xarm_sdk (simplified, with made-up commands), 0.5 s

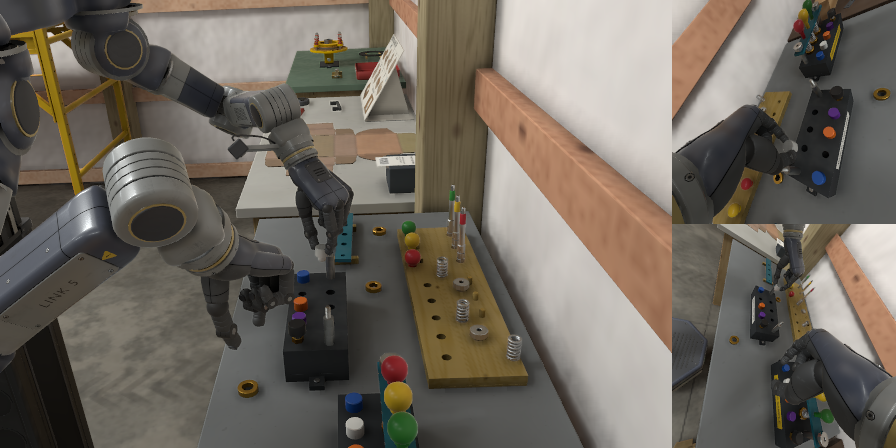R 362 -294 213, 0 0 -100, 47 88 0, 17, tips 15 24 124, 15 69 125, 7 43 74, -10 40 66, -21 39 59. L 434 33 143, 0 0 -100, -71 71 0, 6, tips 18 -33 124, 15 -62 126, 6 -45 63, -10 -43 55, -22 -42 51. Base. Camera 482 -848 598, -2 90 -43, 100 1 -4
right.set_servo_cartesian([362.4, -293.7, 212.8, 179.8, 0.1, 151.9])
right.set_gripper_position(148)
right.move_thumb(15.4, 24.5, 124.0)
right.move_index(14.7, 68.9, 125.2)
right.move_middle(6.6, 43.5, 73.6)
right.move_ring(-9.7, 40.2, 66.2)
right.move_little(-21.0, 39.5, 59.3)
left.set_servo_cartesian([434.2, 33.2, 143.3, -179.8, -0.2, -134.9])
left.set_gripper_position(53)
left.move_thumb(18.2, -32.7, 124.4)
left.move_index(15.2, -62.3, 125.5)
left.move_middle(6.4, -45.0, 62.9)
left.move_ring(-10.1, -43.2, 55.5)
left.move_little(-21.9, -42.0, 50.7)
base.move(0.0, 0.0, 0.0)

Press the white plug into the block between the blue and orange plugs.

right.set_servo_cartesian([362.7, -293.7, 212.9, 179.8, 0.1, 152.0])
right.set_gripper_position(151)
right.move_thumb(15.8, 24.3, 124.0)
right.move_index(15.0, 69.0, 125.2)
right.move_middle(6.5, 43.3, 73.8)
right.move_little(-20.7, 39.5, 59.4)
left.set_servo_cartesian([396.7, 20.1, 93.8, -180.0, -0.3, -134.9])
left.set_gripper_position(0)
left.move_thumb(18.2, -59.7, 113.4)
left.move_index(20.6, -35.5, 113.9)
left.move_middle(6.3, -44.4, 63.0)
left.move_ring(-10.2, -43.5, 55.3)
left.move_little(-21.2, -41.2, 51.3)
